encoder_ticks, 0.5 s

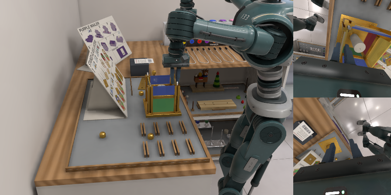R joints 120 68 -108 114 -76 94 -46, 394 -312 275, 0 0 -100, -100 -1 0, 42. L joints 106 27 -113 114 -84 70 13, 379 76 152, 0 0 -100, 94 34 0, 13. Torso joints 488. Base. Camera 206 1215 665, 23 -86 -46, -97 -25 -1
3412,2822,818,3346,1183,3122,1530,42,3250,2356,757,3349,1097,2843,2198,13,488,0,0,2048

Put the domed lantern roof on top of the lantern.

3280,2585,795,3190,1150,2975,1545,42,3263,2360,767,3352,1114,2855,2193,13,488,0,0,2048
